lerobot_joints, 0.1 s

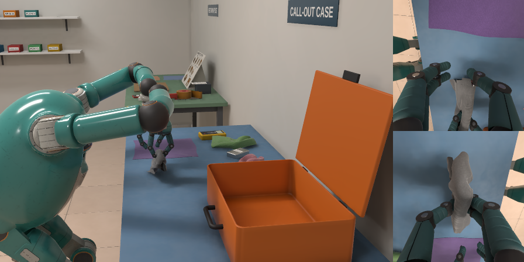R joints 125 51 -74 113 -78 91 89, 429 -39 888, 0 -1 -100, -100 0 0, 1, tips 0 -9 145, 12 8 146, -12 11 147. L joints 129 67 -80 126 -74 85 88, 401 109 889, 1 0 -100, 100 1 1, 30, tips 0 24 145, 12 -23 147, -12 -23 147. Torso joints 344. Base. Camera 346 -1591 1419, 13 95 -27, 99 -14 -1
{"right_j1.pos": 124.7, "right_j2.pos": 51.4, "right_j3.pos": -74.0, "right_j4.pos": 112.6, "right_j5.pos": -77.6, "right_j6.pos": 91.2, "right_j7.pos": 89.3, "right_grip.pos": 1, "right_thumb_x.pos": 0.0, "right_thumb_y.pos": -8.5, "right_thumb_z.pos": 144.8, "right_index_x.pos": 11.5, "right_index_y.pos": 7.8, "right_index_z.pos": 146.1, "right_middle_x.pos": -11.5, "right_middle_y.pos": 10.9, "right_middle_z.pos": 147.4, "left_j1.pos": 128.6, "left_j2.pos": 66.5, "left_j3.pos": -80.0, "left_j4.pos": 125.8, "left_j5.pos": -74.1, "left_j6.pos": 85.0, "left_j7.pos": 87.6, "left_grip.pos": 24, "left_thumb_x.pos": 0.0, "left_thumb_y.pos": 24.3, "left_thumb_z.pos": 145.3, "left_index_x.pos": 11.5, "left_index_y.pos": -22.6, "left_index_z.pos": 146.7, "left_middle_x.pos": -11.5, "left_middle_y.pos": -22.8, "left_middle_z.pos": 146.9, "t1.pos": 343.8, "forward.pos": 0.0, "left.pos": 0.0, "turn_left.pos": 0.0}

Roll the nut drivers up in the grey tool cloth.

{"right_j1.pos": 124.7, "right_j2.pos": 51.5, "right_j3.pos": -74.0, "right_j4.pos": 112.6, "right_j5.pos": -77.6, "right_j6.pos": 91.2, "right_j7.pos": 89.3, "right_grip.pos": 0, "right_thumb_x.pos": 0.0, "right_thumb_y.pos": -4.5, "right_thumb_z.pos": 143.8, "right_index_x.pos": 11.5, "right_index_y.pos": 4.7, "right_index_z.pos": 145.1, "right_middle_x.pos": -11.5, "right_middle_y.pos": 4.9, "right_middle_z.pos": 145.3, "left_j1.pos": 128.7, "left_j2.pos": 66.5, "left_j3.pos": -80.0, "left_j4.pos": 125.8, "left_j5.pos": -74.1, "left_j6.pos": 85.0, "left_j7.pos": 87.7, "left_grip.pos": 24, "left_thumb_x.pos": 0.0, "left_thumb_y.pos": 24.5, "left_thumb_z.pos": 145.3, "left_index_x.pos": 11.5, "left_index_y.pos": -22.8, "left_index_z.pos": 146.6, "left_middle_x.pos": -11.5, "left_middle_y.pos": -22.9, "left_middle_z.pos": 146.9, "t1.pos": 343.8, "forward.pos": 0.0, "left.pos": 0.0, "turn_left.pos": 0.0}
